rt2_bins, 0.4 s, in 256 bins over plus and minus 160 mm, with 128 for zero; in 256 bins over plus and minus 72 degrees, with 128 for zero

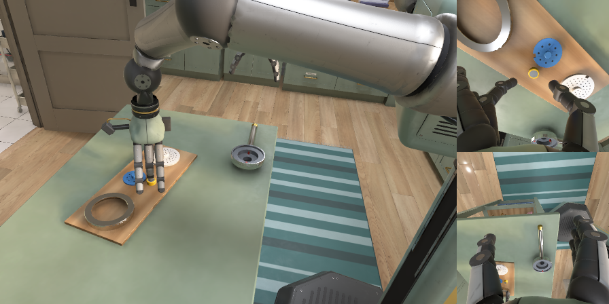R 516 -290 976, -1 0 -100, -98 -19 1, 126, tips 0 -75 145, 23 74 147, 0 74 147, -23 74 147. L 630 166 864, 0 1 -100, 54 -84 -1, 54, tips 0 37 145, 23 -103 129, 0 -35 147, -23 -99 132. Base. Camera 243 717 1364, 27 -78 -56, -93 -36 6

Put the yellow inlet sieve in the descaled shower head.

0 128 128 128 128 128 128 0 128 128 128 128 128 128 128 128 128 128 128 128 128 128 126 128 128 128 153 128 125 128 128 128 128 128 130 128 128 128 128 128 128 128
